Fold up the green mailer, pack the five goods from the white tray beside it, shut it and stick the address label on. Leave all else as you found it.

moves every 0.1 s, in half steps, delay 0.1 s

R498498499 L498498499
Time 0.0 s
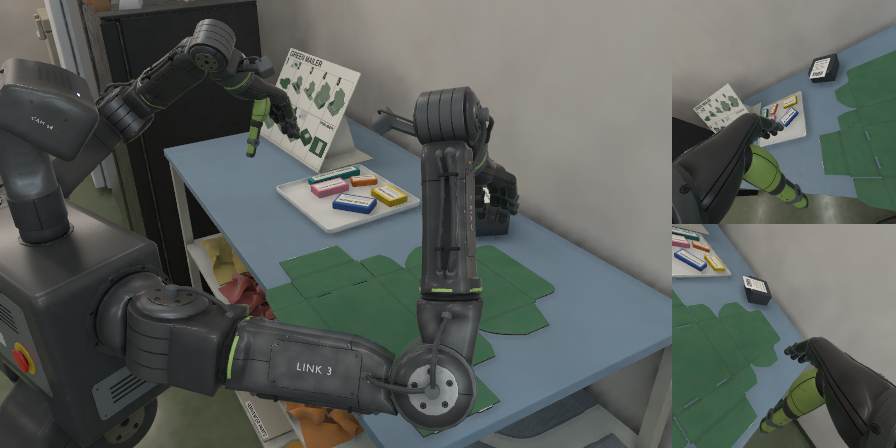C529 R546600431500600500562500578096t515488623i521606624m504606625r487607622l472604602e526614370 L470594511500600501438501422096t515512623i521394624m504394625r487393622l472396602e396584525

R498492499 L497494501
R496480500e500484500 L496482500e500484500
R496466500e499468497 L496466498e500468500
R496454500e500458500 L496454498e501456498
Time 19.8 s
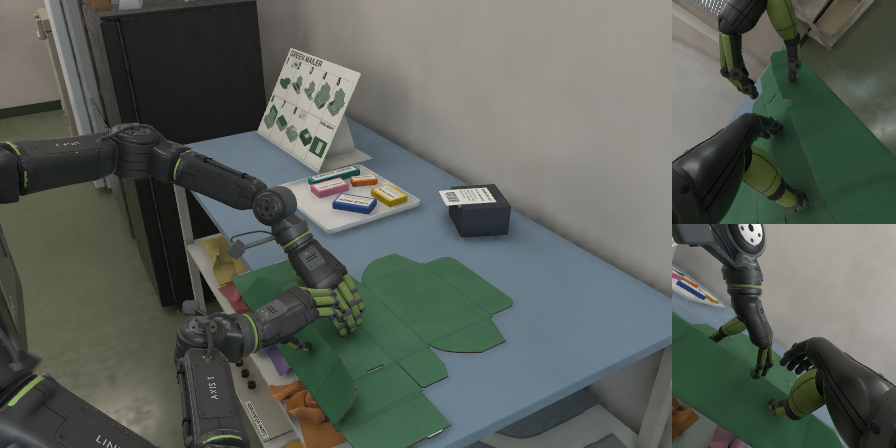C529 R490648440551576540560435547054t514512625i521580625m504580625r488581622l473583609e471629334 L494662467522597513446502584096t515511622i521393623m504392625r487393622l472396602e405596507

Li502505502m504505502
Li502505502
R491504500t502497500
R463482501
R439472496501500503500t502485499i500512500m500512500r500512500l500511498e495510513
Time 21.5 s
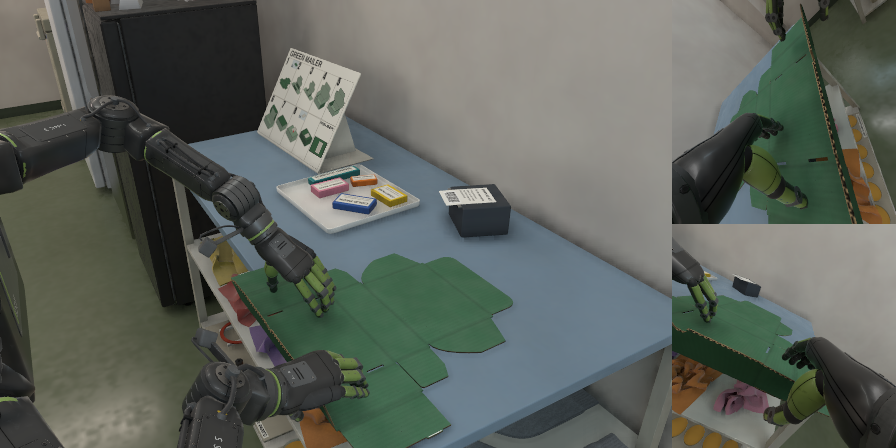C529 R494656408520589540582462543078t515500624i521593625m504593625r488593622l473595607e465612301 L477658476511597522416497555096t515512623i521394624m504394625r487393622l472396602e390585517

L462506521500470500500
L470518514500478500500
R500498500 L485526508
L495528502e504512497
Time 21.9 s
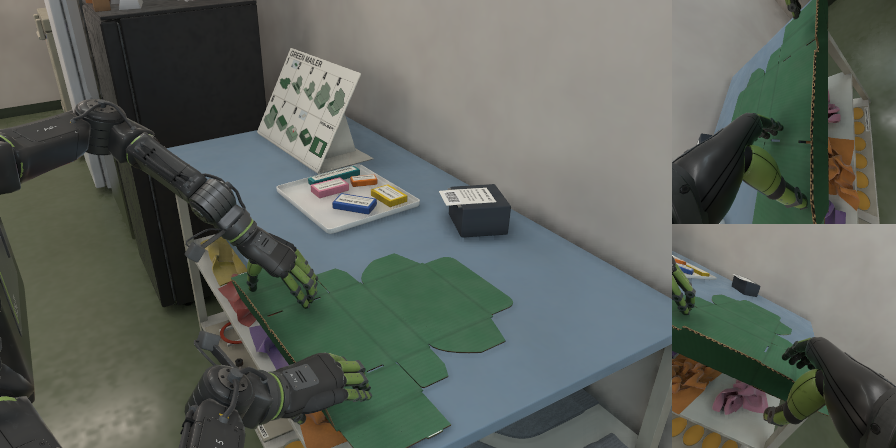C529 R494656409520589540582462543078t515500624i521593625m504593625r488593622l473595607e465612301 L470660480507597523408498539096t515512623i521394624m504394625r487393622l472396602e385588519

L497526501e506508497
L495528502500498504500m500498500e506510497
Le509508496
L496526503i502500500
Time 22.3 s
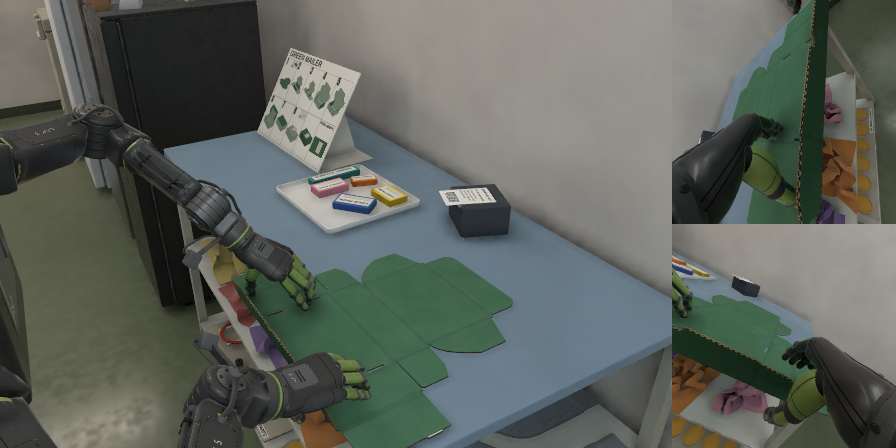C529 R493656408520589540582462543078t515500624i521593625m504593625r488593622l473595607e465613302 L470662480511597522407501538096t514512623i520394624m503395625r487393622l472396602e384590519

R502500501 Lt502500500m501498501
Lm501497501
hold
Lt502500500i503500500
R501502503 Lm501496501
Lt503500500
Lt503499500
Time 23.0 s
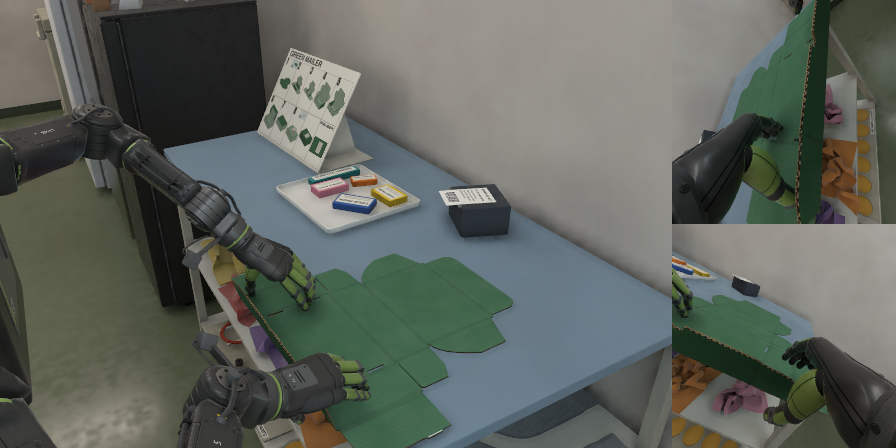C529 R493656408520589540582462543078t515500624i521593625m504593625r488593622l473595607e465613302 L470662480511597522407502538096t514513622i520394624m504395625r487393622l472396602e384590519

Lt503498500m501495501
Lt503497501
Lt505496501i502502500
Lt504496501i502503501
Li501505502m500494501
Lt503496501i501506502m500494500
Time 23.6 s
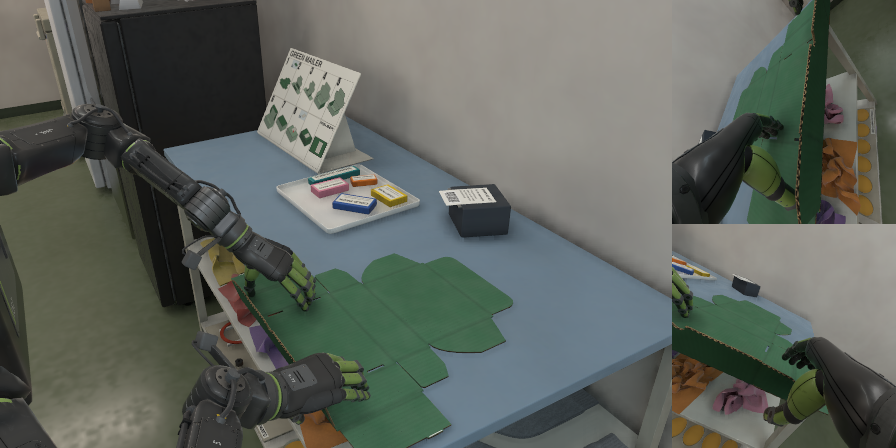C529 R493656408520589540582462543078t515500624i521593625m504593625r488593622l473595607e465613302 L470662480511597523407502538096t515512622i522394623m504395625r487393622l472396602e384590519

Li500508502
R504500502 Li500508502
Li500511503
Lm501496500
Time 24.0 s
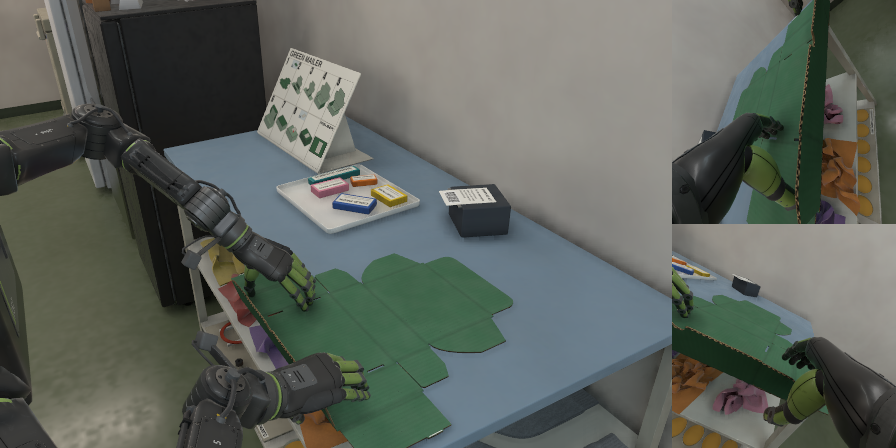C529 R493656408520589540582462543078t515500624i521593625m504593625r488593622l473595607e465613302 L470662480511597522407502538096t515512622i521394624m504390626r487393622l472396602e384590519

Lt504496501i501512503m501501500
Li501514504m500504500
Li501515504
Li501514503m499504500
R505500503 Li501513503
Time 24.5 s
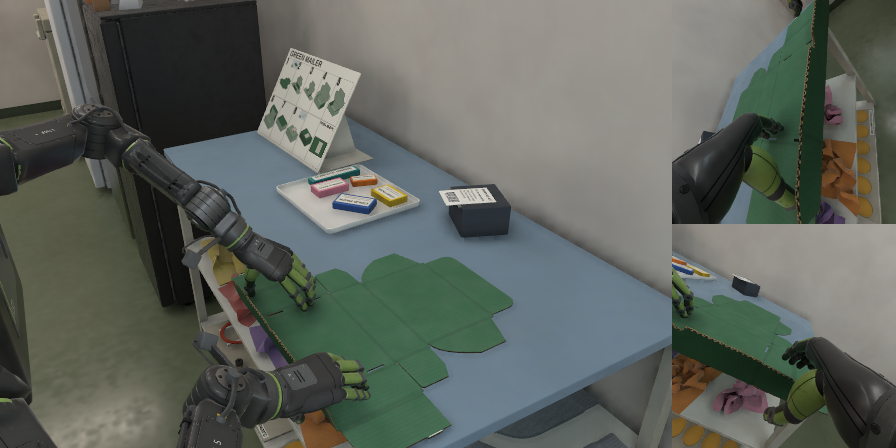C529 R493656408520589540582462543078t515500624i521593625m504593625r488593622l473595607e465613302 L470662480511597522408502538096t515513622i521396625m504392625r487393622l472396602e384590519

R526500507499498497500 Lm500502500
R551496515498496490500e513494514
R558488528499494484500e518498523 Lt505496501
R550482539499492479500t500499500i500502500m500501500r500502500l500501500e518506530
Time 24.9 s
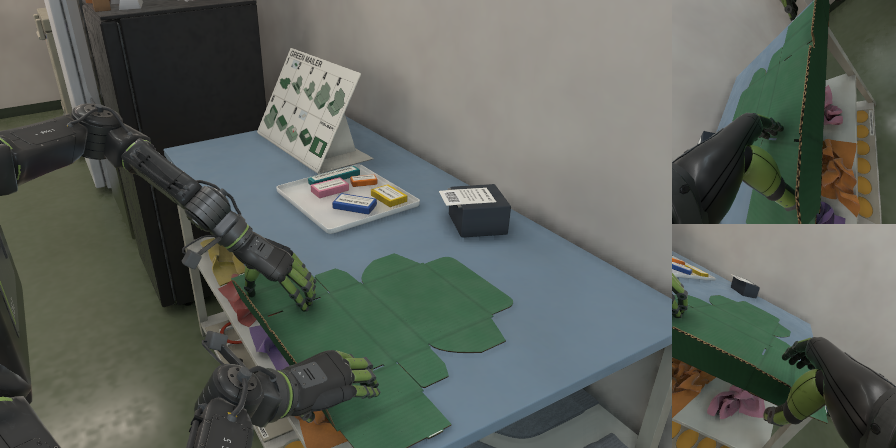C529 R500655411524588540579458545078t515500624i521593625m504593625r488593622l473595607e468612304 L470662480511597521408502538096t515513622i521396624m504394625r487393622l472396602e384590519

R539482552499488484500 Lm500499500
R530486560496484491500t501497501i500504500m500504500r500504500l500503499 Li502513503
R519494568487484503500t501497501i500504500m500505500r500504500l499504498
R508500572481486510500t502497501i500504500r500504500l499504498
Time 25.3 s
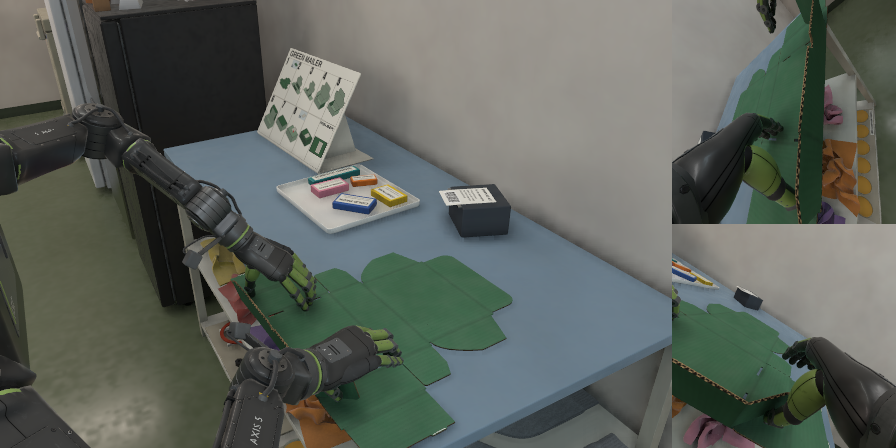C529 R507652422528587540570453554086t514495624i521596625m504596625r487597622l473596606e473613314 L470662480511597522408502538096t516513622i520396624m504394625r487393622l472396602e384590519

R501506568477492515500t502494499i500506500m500507500r500507500l499506497 Lt503495501
R495510563474496516500t503495499l500504498
R489512553471500517500e533478585
R482514544469506516500t503496498i500503499m500504500r500504500l500503498e526480585 Li503513503
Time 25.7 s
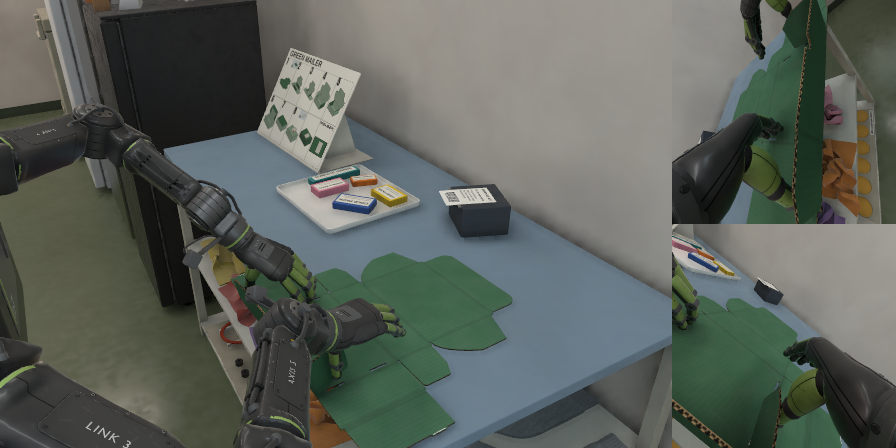C529 R507653434518595527570468564096t514489623i521603625m504603625r487603622l472602604e480610327 L470662480511597522408502538096t516513622i520396624m504393625r487393622l472396602e384590519

R475518535474514516500e516490578 Lt502495501
R468520526478518516500t502498499l500502499
R470518514484518514500t504499500
R478512507491514509500
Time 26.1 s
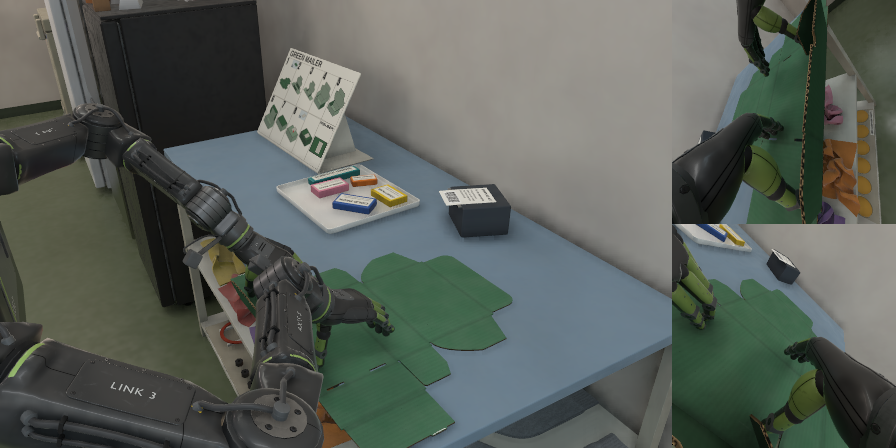C529 R500658441506600506579492561096t516486622i521606624m504606625r487607622l472605602e483608347 L470662480511597521407502538096t516513622i521395624m504393625r487393622l472396602e384590519

R500496500497498501500t503501500 Lt501495501
R521482495503478495500t501502500
R531476489505466494500t498503500
R527478487507464495500 Lt500495501
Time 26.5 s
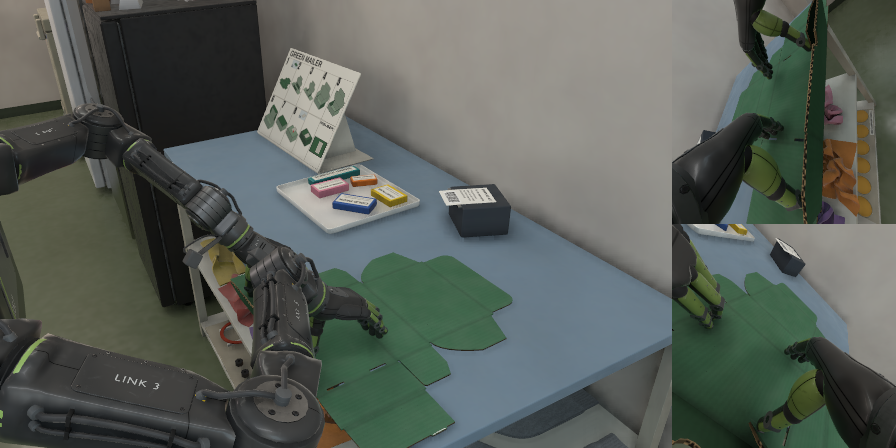C529 R501656441506600505574493566096t519488622i521606624m504606625r487607622l472605602e484606343 L470662480511597521407502538096t516513622i521395624m504393625r487393622l472396602e384590519

R522484484506464497500t498502500
R517492480504464497500t498499501
R513496475503466499500t499498501
R508498472502466501500t499507502i500494501m500495500r500495500l500497502
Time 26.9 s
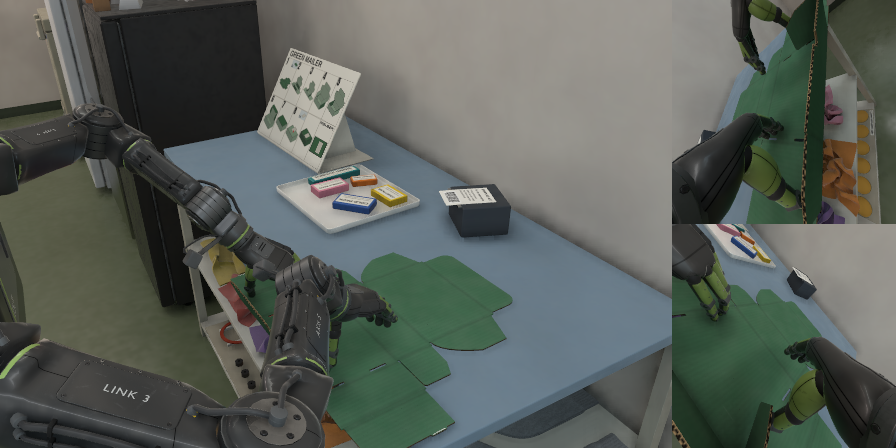C529 R505653438507599509556489582096t516490623i521606624m504606625r487607622l472605602e484603336 L470662480511597521407502538096t516513622i521395624m504393625r487393622l472396602e384590519

R506502471500464500500t499516501i500484501m500488500r500488500l500491505 Lt500495501
R510504472500464500500m500488500e499478475
R528506476498464499500t500509500i500490500m500488500r500489500l501491504e502478488
R548508482497464496500m500495500r500496500l501496502
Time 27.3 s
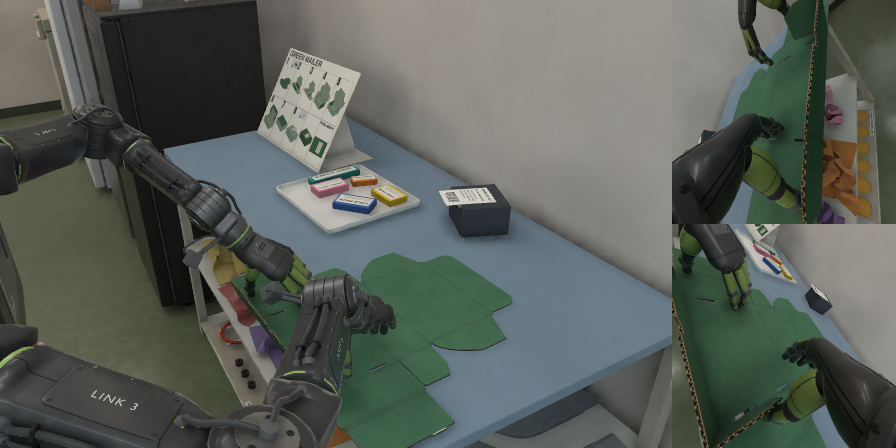C529 R506654432505599511533488594077t515502625i521592625m504596625r487597622l472597606e484599329 L470662480511597521407502537096t516513622i521395624m504393625r487393622l472396602e384590519

R560510484496464495500m500495500r500496500l500497501 Lt500495501
R563508487496466495500t500501500r500496500l500497501
R550506490497470496500 Lt499495501
R536506492498478495500
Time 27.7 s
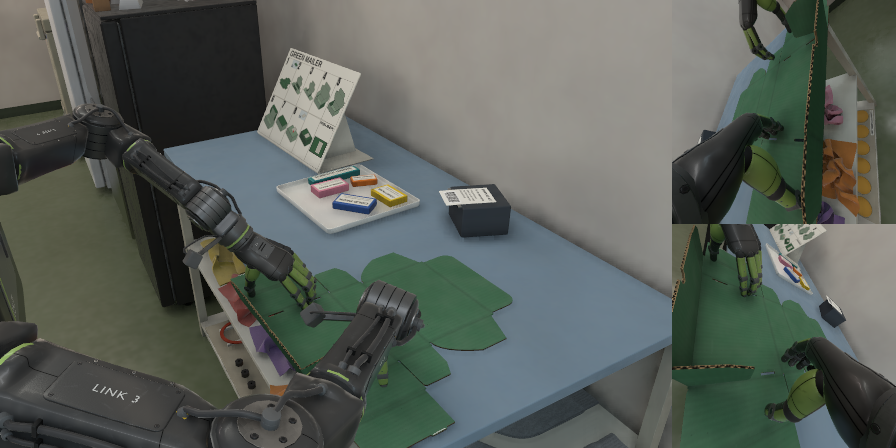C529 R519656428505599509505490599069t515505625i521589625m504589625r487590622l473589609e485599334 L470662480511597521407502537096t516513622i521395624m504393625r487393622l472396602e384590519

R520504497499488497500
R507502499
hold
hold
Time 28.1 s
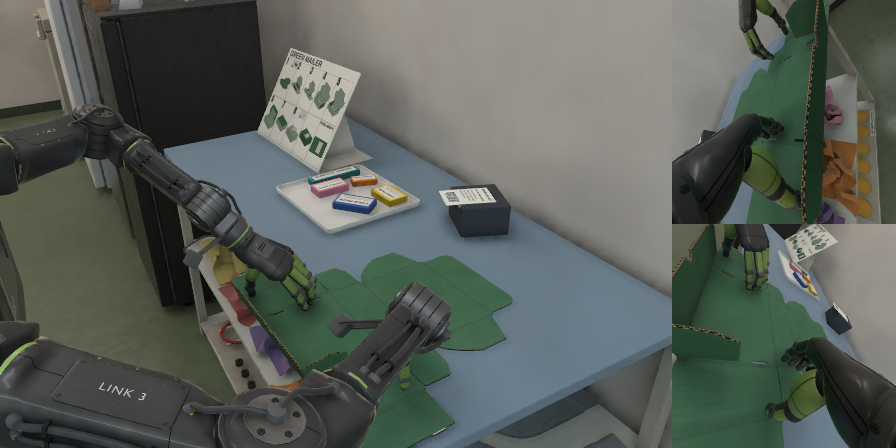C529 R523656427506599509497491600068t515505625i521589625m504589625r487589622l473588610e485600335 L470662480511597521407502537096t515513622i521396624m504393625r487393622l472396602e384590519

hold
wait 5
R511498497513496497500t500504500i500495500m500495500r500496500l499498500 L493526501507500504500
R521498490526492493500l499498500 L491526500510498498500
R527500487531492491500t500504500i500495500m500495500r500495500l500499499 L492526498511498497500t501495501i502513503
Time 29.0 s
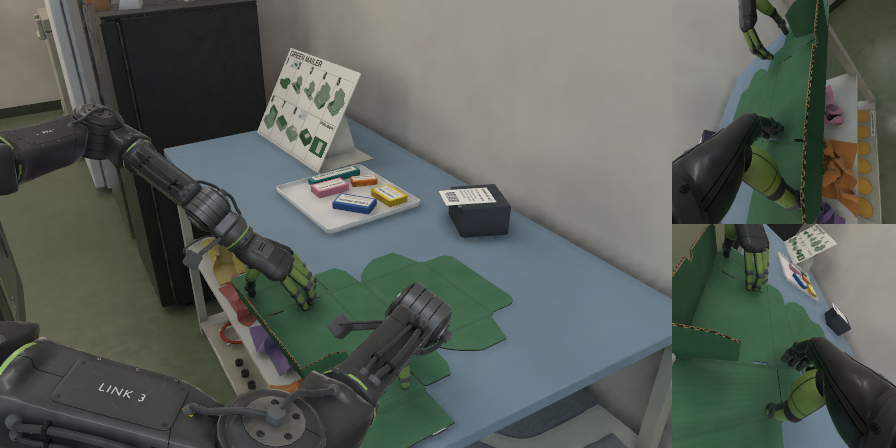C529 R524656427507599516495485599064t515507625i521586625m504586625r487587622l473585610e483603333 L470662479513596523407503537096t514513622i521396625m504393625r487393622l472396602e383591519

R526500489531494491500t500504500i500495500m500495500r500495500l500502499 L492524498510498494500i502513503
R522500491532494494500t500504500l499503498 L489524499508498493500
R522500491532492494500i500498500m500499500l499500498 L489524499506498492500t504495501
R522500491531492491500t500512499i500494500m500497500 L490522497507498490500t506495501
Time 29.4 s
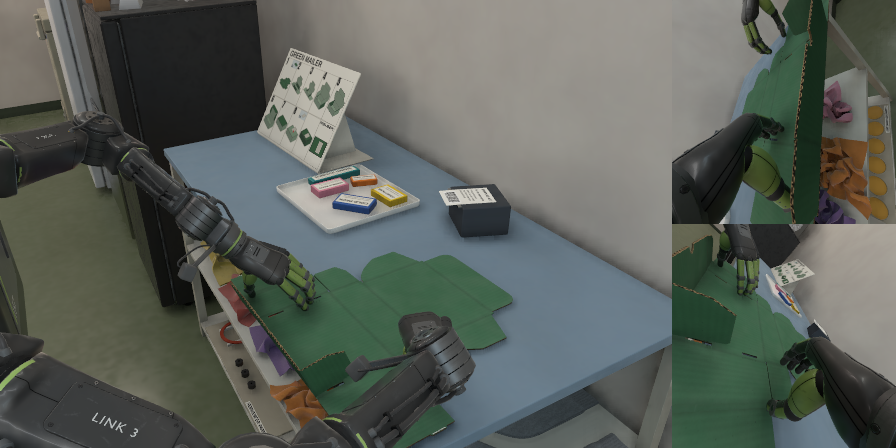C529 R530656425510592539489462592054t515512625i521580625m504581625r488581622l473583611e480612331 L470662479519594530407508535096t511513622i521397625m504393625r487393622l472396602e382595519

R523500490531492491500t500503500i500498500m500499500 L492522498507498490500
R525502490531492491500t500499500i500501500 L492520498506498492500t509495502
R525504495531494493500m500501500 L494520499505500496500
R523508503523496494500 L494518499501500498500t511496502
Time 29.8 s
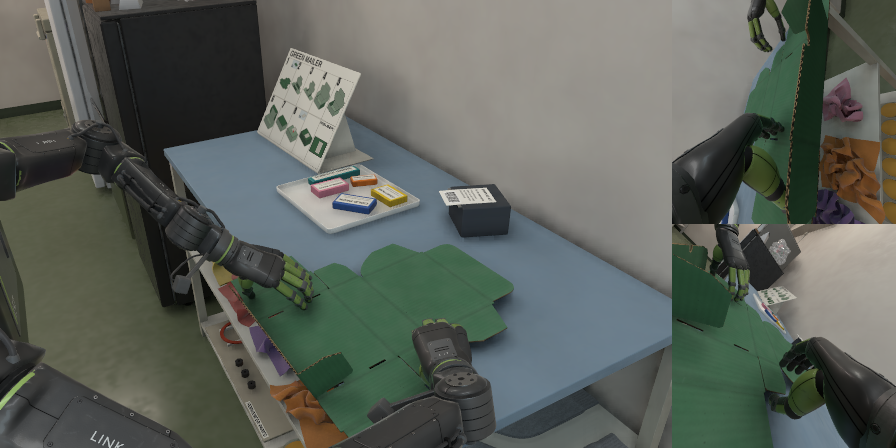C529 R535655424512581558482445581047t515517624i521578625m504579625r488581622l473582609e477618334 L469662479525590535407513534096t510513621i522398625m504393625r487393622l472396602e380598519

R518514514513496496500 Lt512495502
R501508528505498498500 Lt513495502
R483502536t500499500 Lt514495502i501511503
R477502540t500498500e496508500 L494520499t514495501
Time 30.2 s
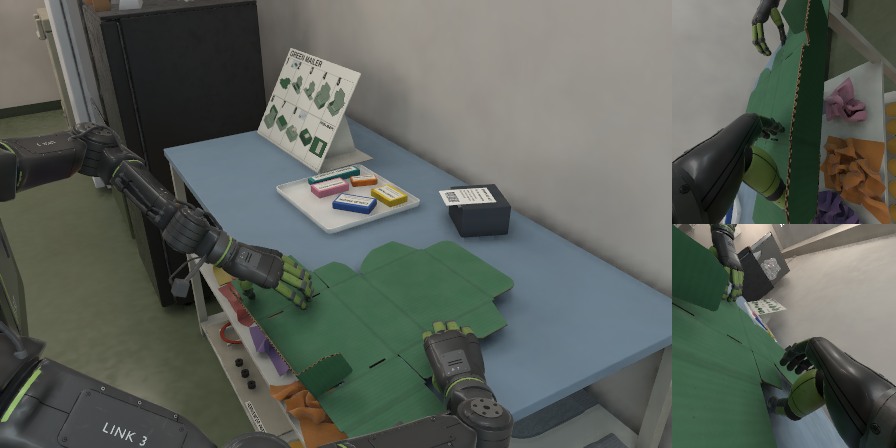C529 R538657427512573568478435573050t515515624i521580625m504580625r488581622l473583609e477621343 L470662479527589535407514535096t510513621i522398625m504393625r487393622l472396602e380599519

R476502537e497506501 L494520499497498505500i500510502
R485502524t501497500e497504501 L496520500494498511500
R492498512e498500499 L500520500491498518500i501509502
R493478514496502500500 L502520501489498521500
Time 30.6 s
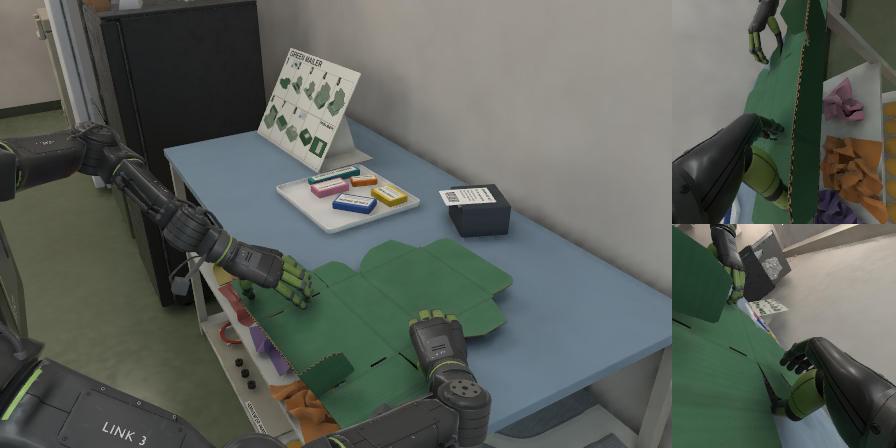C529 R534657434512573567479436574051t513514624i521580625m504580625r488581622l473583609e477622343 L469662479524591534407512535096t511513621i521398625m504393625r487393622l472396602e381597519

R488456528489502499500t503498501 L503522504488498523500
R482448540483504498500 L501522503486498522500
R478456547478506500500 L501524503487498520500t511495502i501509502e526480493
R474472554476506499500t502502500 L497524501494498517500i502510502e522490493
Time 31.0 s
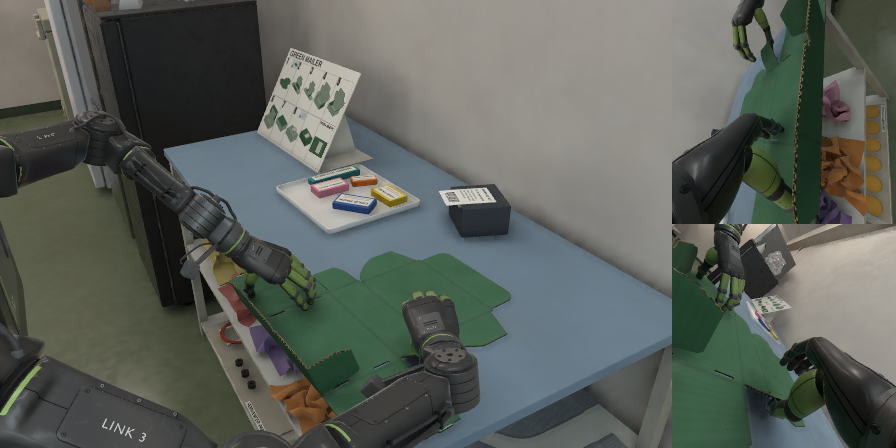C529 R531649440514579559480444580055t515510625i521580625m504580625r488581622l473583609e480616341 L470662479512596525406503535096t516513622i520398625m504393625r487393622l472396602e385591519

R471484560476506499500t502503500 Le514504494
R471500560476506499500t502504500 Lt505495501
R472514558479506498500t501504500 Lt504495501i503511503
R474526550485504499500t500504500e506482541 Lt503495501i503512503
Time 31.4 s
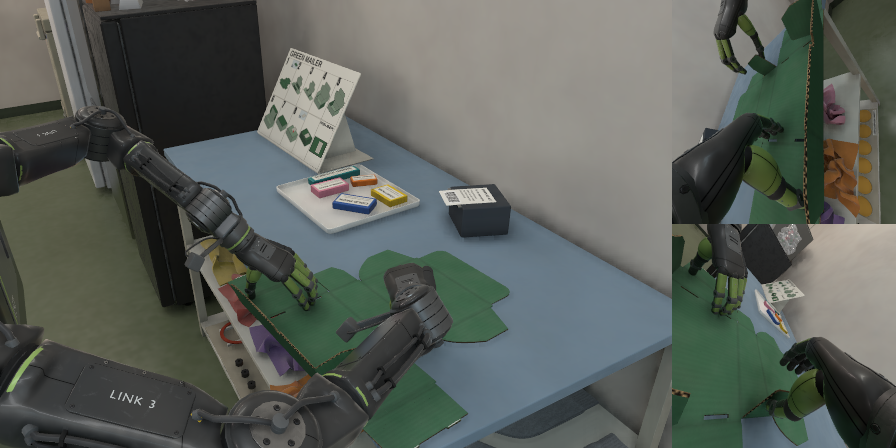C529 R526647450517588545482458589055t516511625i521580625m504580625r488581622l473583609e483609345 L471662479511597523406502535096t518513622i520398625m504393625r487393622l472396602e385591519

R476536542t500504499e500498538 Li503512503
R484536530t500504499 Lt502496501
R490532520500500500500 Li504512503
R496518507 Lt501496501
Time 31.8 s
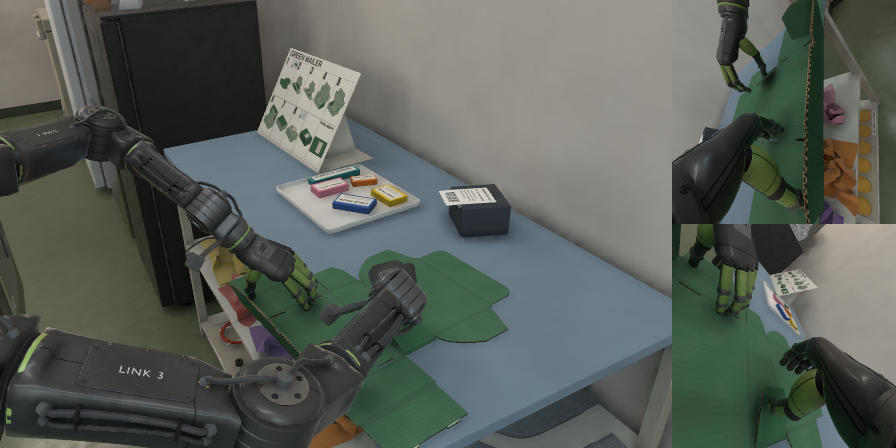C529 R521654459518590539484464592051t516514624i521580625m504580625r488581622l473583609e483608353 L471662479510597522406502534096t518513622i520397625m504393625r487393622l472396602e385591519

hold
R501500498t500499500 Lt500495501
hold
Rt499498501 Lt499495500i504511502
Rt499498501
Rt499497501
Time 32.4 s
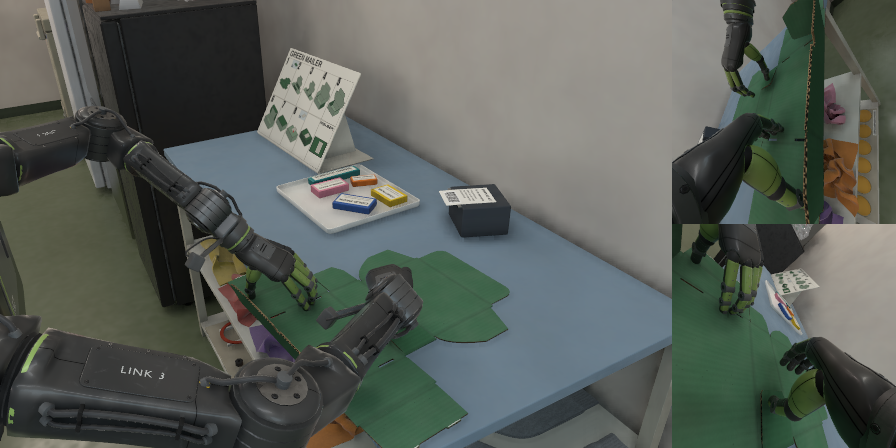C529 R520656461519590539484464592050t516516624i521580625m504580625r488581622l473583609e483609355 L471662479510597522406502534096t517512622i520397625m504393625r487393622l472396602e385591519

R505496496 Lt500496501i504513503
R513476480
R522452462t500498500
R531452444500500500500 Lt500496501
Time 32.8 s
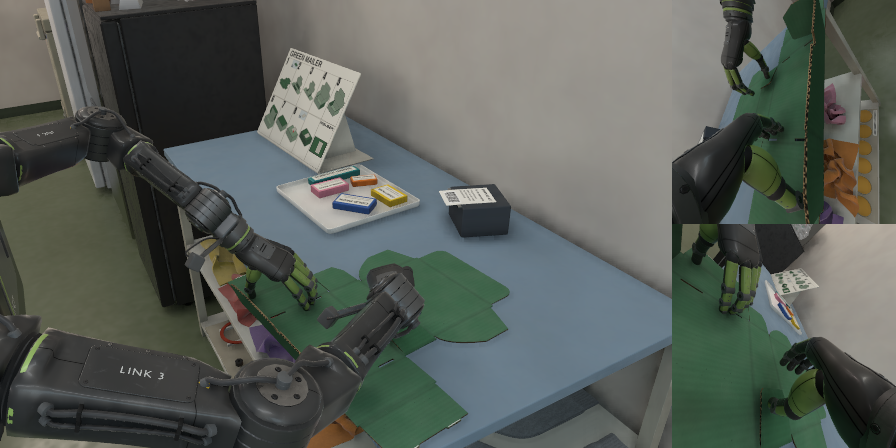C529 R521654459519590539484464592052t515514625i521580625m504580625r488581622l473583609e483608353 L471662479510597522406502534096t516512622i521397625m504393625r487393622l472396602e385591519

R535470437 L494526499
R533488445t500501500
R523500460
R513504480 Lt500496501
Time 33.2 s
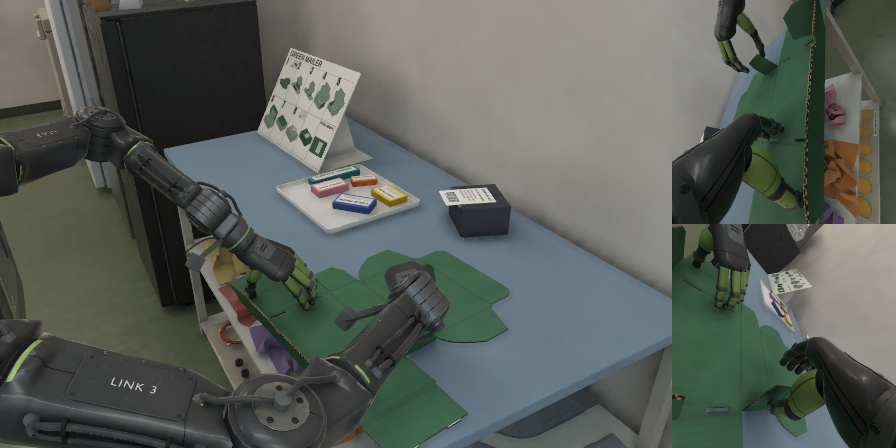C529 R529647446519590539484464592053t515513625i521580625m504580625r488581622l473583609e484606343 L471662479511597522406503534096t516512622i521398625m504393625r487393622l472396602e385591519

R505502494
hold
hold
hold
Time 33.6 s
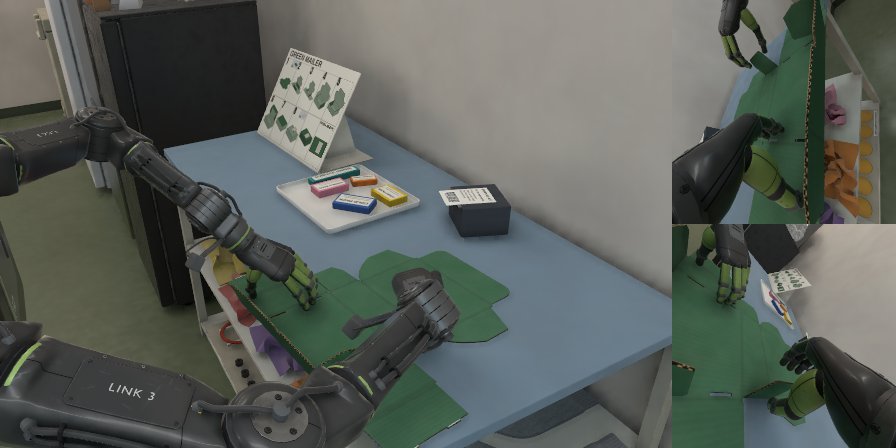C529 R530648444519590539484464592052t515513625i521580625m504580625r488581622l473583609e484606343 L471662479511597522406503534096t515512622i521398625m504393625r487393622l472396602e385591519

hold
R500498500
R498498499
hold
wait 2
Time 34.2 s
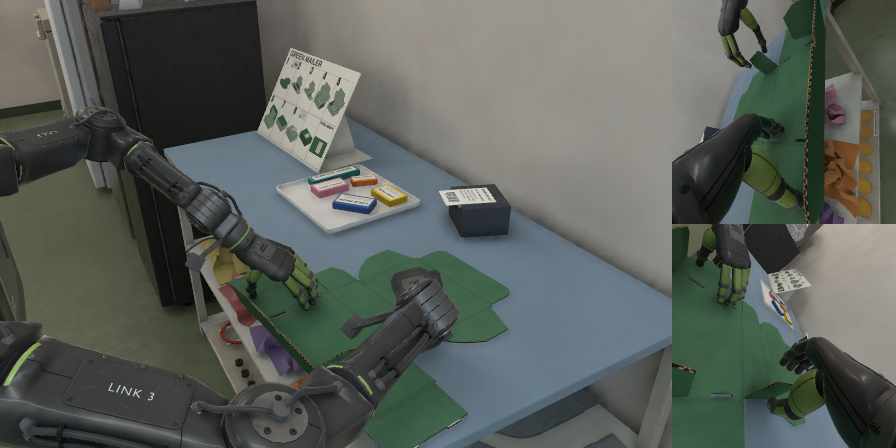C529 R529648444519590539484464592052t515513625i521580625m504580625r488581622l473583609e484606343 L471662479511597522406503534096t515512622i521398625m504393625r487393622l472396602e385591519

R492472494496504500500t500496500i500504500m500504500r500504500l500504500e507468481 L493500501
R483448485491508500500t500484500i500516500m500516500r500516500l500513498 L490478506
R469454473487512500500t501476499i500522500m500524500r500522500l500520494 L473474535501498507500t500500501
R453480465481516502500t501479498m500521500 L454478562497492501500t499492502i498505501m500506500r500506500l500504502
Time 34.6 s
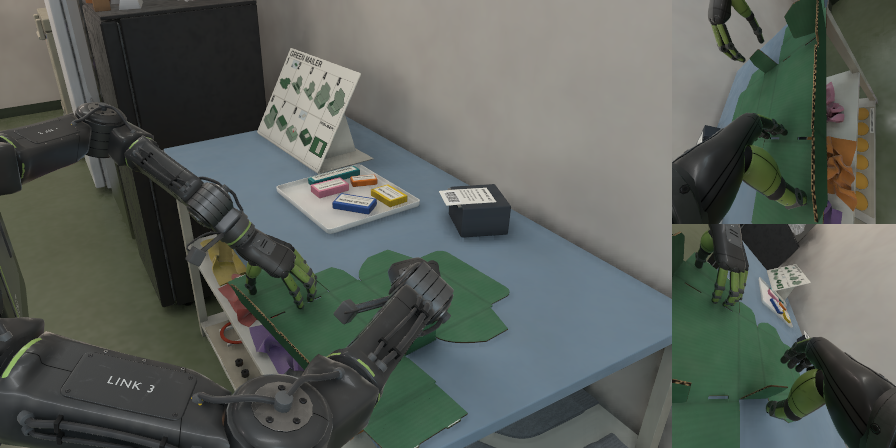C529 R527641441521593532489470595081t515500625i521596626m504595626r487595622l472596607e486597336 L469659482507597523406499533093t516509623i525409628m504393625r487393622l472396602e382588520

R446490461477520501500t500488498i500508499r500510499l500509495 L451486556491484491500t499491502i497498499m500512500r500512500l500509505
R448494462477520501500i500504499r500506499 L461490532485476485500i497495498m500512500r500512500
R452498462477520501500 L470494514481472484500m500505500r500505500
R453500460477520501500r500502500 L476494508481470484500i499498499m500503500r500502500
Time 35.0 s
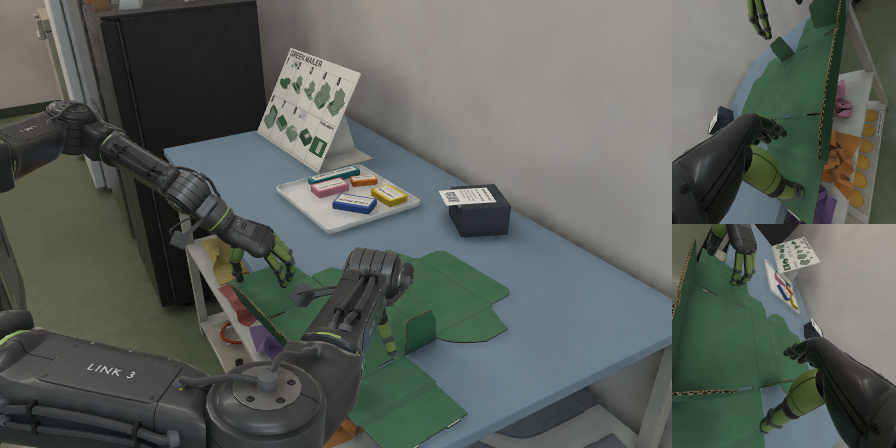C529 R517640433524596515501484599096t515488623i521604625m504606626r487606621l473602604e486588330 L461657490512598516402509520080t515500625i521407626m504405625r488405622l472404607e369589523

R451502459477520501500e497470487 L476494503481472484500t500499500i500498500m500501500r500501500
R453510460478518502500 L477494501483472485500t501490501i500503501m500503500e459512501
R462536469486514502500 L475494501483470485500t500498500i500501500m500501500
R473564479493508501500 L477494501482470482500t500490500i500506500m500503500
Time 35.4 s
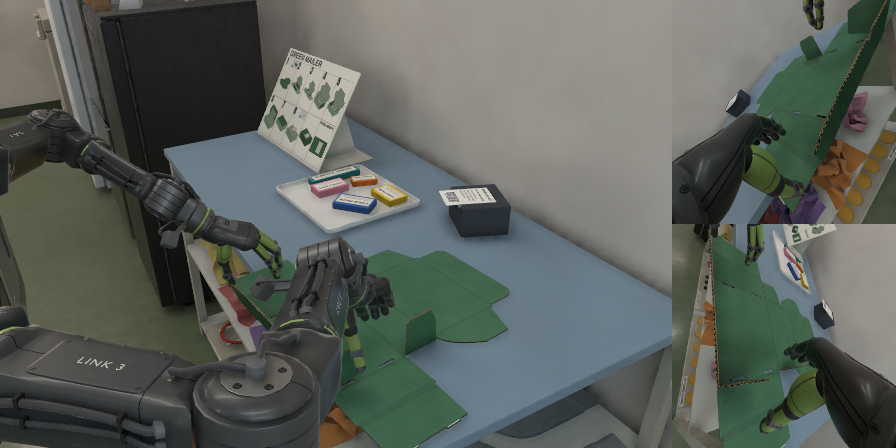C529 R508642424524597497515500599096t515488623i521604625m504606626r487607622l473601604e485582327 L456656491522597506403522497074t515496625i521406626m504407625r488406622l472405607e359593523

R481580488 L478496500482472482500t500505499i500499499m500499500
R488576494497500501500 L479494498481472484500t500499500i500499500m500501500
R491558495 L479494498481470484500t500507499i500498499m500499500
R496538495 L481496493481472484500
